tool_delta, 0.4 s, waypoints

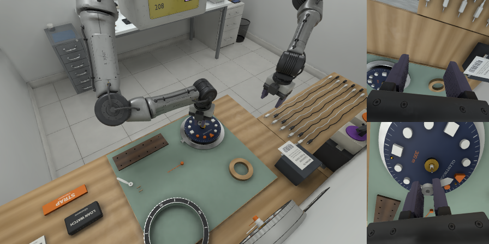R 86 653 550, 0 100 0, 94 0 -34, 19. L 385 565 604, 0 100 1, 63 0 -78, 60. Base. Camera 756, 1 77 64, 100 -2 0

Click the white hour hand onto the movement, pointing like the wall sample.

R520511507500500491481 L500499500500500500500 B500500500
